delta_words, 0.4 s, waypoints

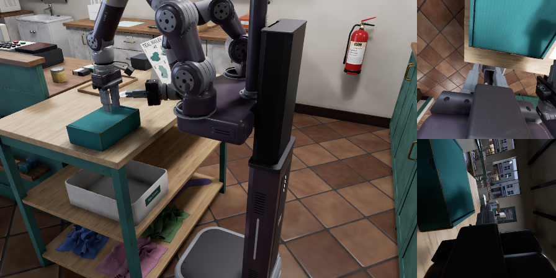R -318 460 1203, -100 5 -2, -5 -100 3, 0. L -340 438 1030, 0 100 0, 43 0 90, 35. Base. Camera 602, 0 49 87, 100 0 0

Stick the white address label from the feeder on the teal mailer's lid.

R left 33 down 19 near 61 tipaway 0 close 1 L left 42 down 1 away 59 tipaway 0 B500501500
